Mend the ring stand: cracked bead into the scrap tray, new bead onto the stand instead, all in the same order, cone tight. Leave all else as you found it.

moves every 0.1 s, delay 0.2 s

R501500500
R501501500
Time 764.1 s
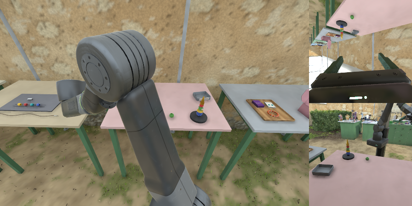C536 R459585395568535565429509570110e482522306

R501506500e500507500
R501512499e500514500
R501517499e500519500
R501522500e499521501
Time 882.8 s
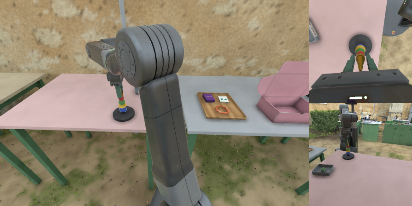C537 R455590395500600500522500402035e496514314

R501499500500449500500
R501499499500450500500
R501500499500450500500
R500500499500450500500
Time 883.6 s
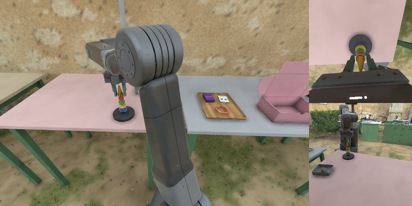C537 R456590395500600500598500520035e496514313

R501500499500450500500
R501500499500450500500
R501499499500449500500
R500499500500449500500
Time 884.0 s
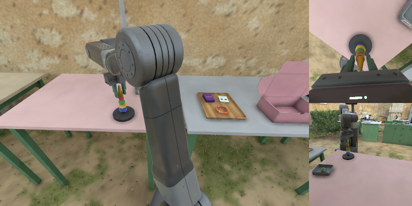C537 R456590395500600500557500582035e496514313

R500499500500450500500
R501500499500450500500
R501499499500450500500
R501499499501449500500
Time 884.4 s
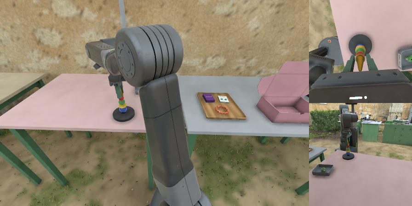C537 R456590395500600500483500599035e496514314

R501500499501449500500
R501499499500450500500
R500499500500450500500
R500499500500450500500
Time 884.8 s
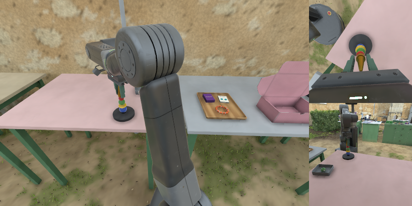C537 R456590395500600501419500559035e497514313

R501499499500449500500
R501499499500455500500
R501499499500470500500
R501498499500484500500
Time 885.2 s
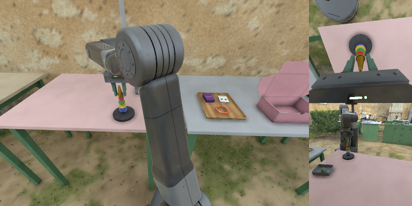C537 R456590395500600500401500489035e497514313

hold
hold
R500500500500500501479
hold
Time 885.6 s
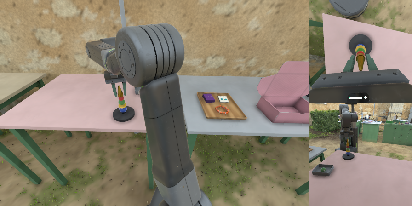C537 R456589395500600500403500475035e497514313

hold
R501499499
hold
hold
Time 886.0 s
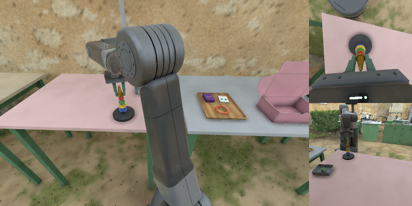C537 R455589395499600500403499475025e497514313

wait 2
R501499499500522500500
R501500499500544500500
R501500499500551500500
R501500499500551500500
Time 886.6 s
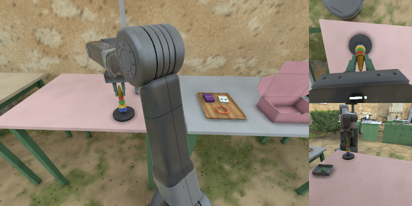C537 R456589395499600501400499508025e497514313

R501500499500551500500
R501500499500552500500
R501500499500552500500
R501500499500551500500
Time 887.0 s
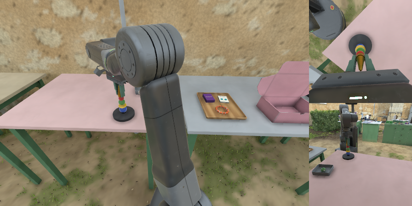C537 R456589395500600501435499576025e497514313

R501500499500551500500
R501500499500552500500
R501500499500552500500
R501500499500551500500
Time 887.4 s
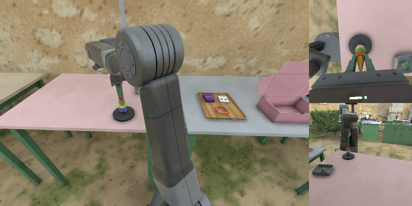C537 R456589395501600501508499600025e497514313

R501500499500551500500
R501500499500551500500
R501501499500552500500
R501501499500552500500
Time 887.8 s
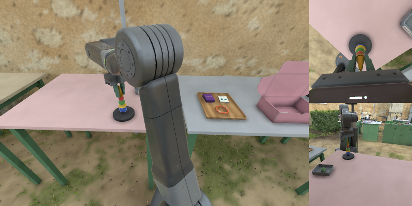C537 R456589395501600500576499565025e496514313

R501501499500551500500
R501501499500551500500
R501501499500552500500
R501501499500552500500
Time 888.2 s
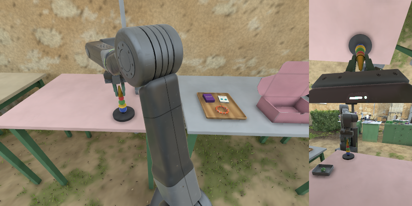C537 R455589395501600499600499493025e496514314

R501501499500551500500
R501501499500551500500
R501501499500552500500
R501501499500552500500
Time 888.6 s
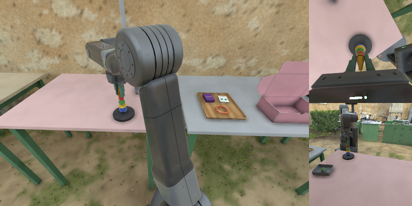C537 R455590395500600499565499424025e496514314

R501501499500551500500
R501501499500551500500
R501501499500552500500
R501501499500548500500
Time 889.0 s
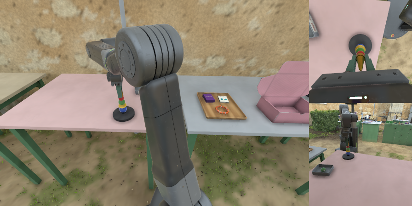C537 R455590395499600499492499400025e496514314

R501501499500529500500
R501501499500510500500
hold
hold
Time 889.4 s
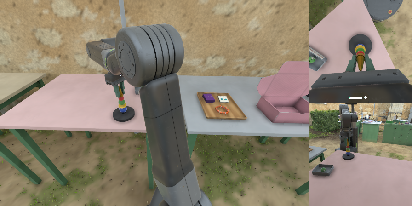C537 R455590395499600500449499414025e497514314

R501499499500500500500
hold
hold
hold
R501499499500500500510
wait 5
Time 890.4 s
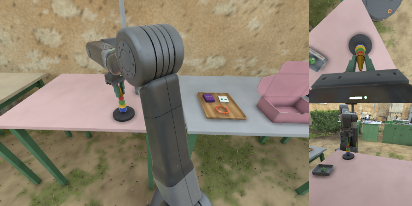C537 R455590395499600500448499414034e497514313

R500500500500498500500
R500500500500482500500
R501501499501462500500
R501500498501452500500
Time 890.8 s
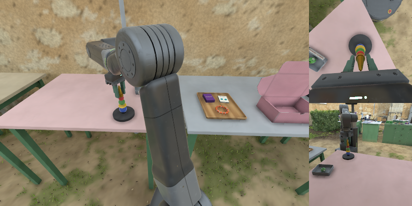C537 R455590395499600499452499412035e496514314

R501499499500450500500
R501499500500450500500
R501500499500450500500
R501500499500449500500
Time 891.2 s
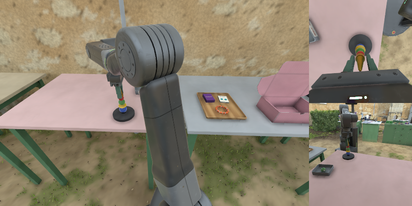C537 R455590395500600500522500402035e496514314

R501499499500449500500
R501499499500450500500
R501499499500450500500
R501500500500450500500
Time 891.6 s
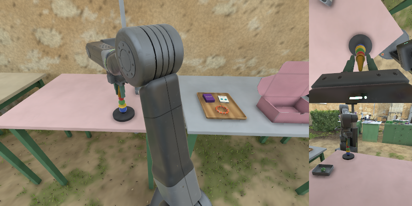C537 R456590395500600500584500446035e496514314

R500500500500450500500
R500499499500449500500
R501499499500449500500
R501499499500450500500
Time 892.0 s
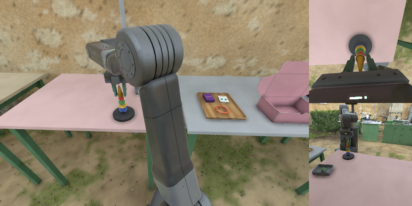C537 R455590395500600500598500519035e496514314

R501500499500450500500
R501500499500449500500
R501499500500449500500
R501499500501450500500
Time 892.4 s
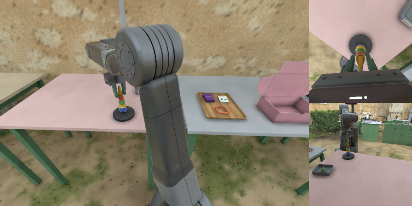C537 R456590395500600500557500582035e496514314

R500500499501450500500
R500499499500450500500
R501499500500450500500
R501499500500449500500
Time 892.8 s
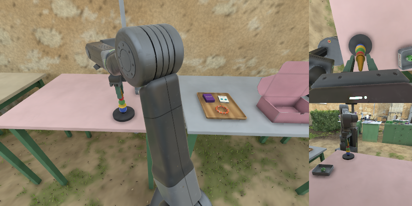C537 R455590395500600501484500599035e496514313

R501499499500449500500
R500499499500450500500
R501500499500450500500
R501500499500449500500
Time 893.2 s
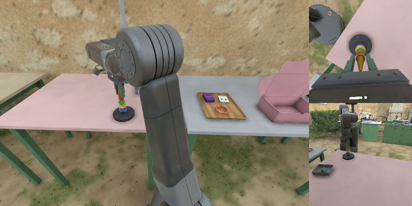C537 R455590395500600500419500559035e496514313

R501499499500451500500
R500498499500463501500
R500497500500478501500
R501498500501489500500
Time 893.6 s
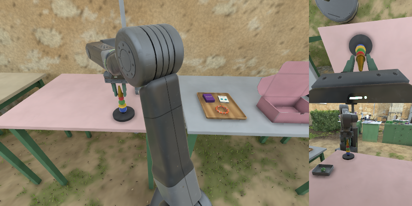C537 R455590395500600500401500490035e497514313

hold
R501499499500500500500
R501499499500501500479
hold
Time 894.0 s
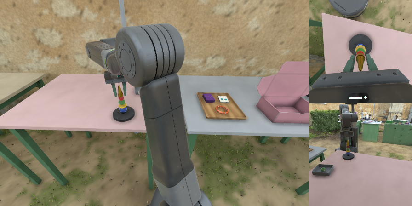C537 R455589395500600501403500475035e497514313

hold
hold
hold
hold
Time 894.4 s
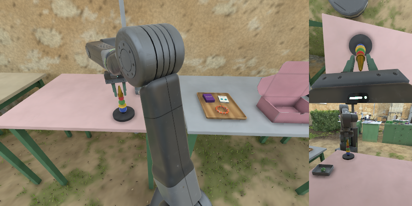C537 R455589395500600501403500476025e497514313

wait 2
R501500499500521500500
R501500499500543500500
R501500500500551500500
R501501500500551500500
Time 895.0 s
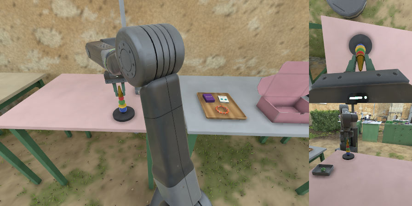C537 R455589395500600501400500498025e497514313

R501501500500551500500
R501501500500552500500
R501501500500552500500
R501501500500551500500
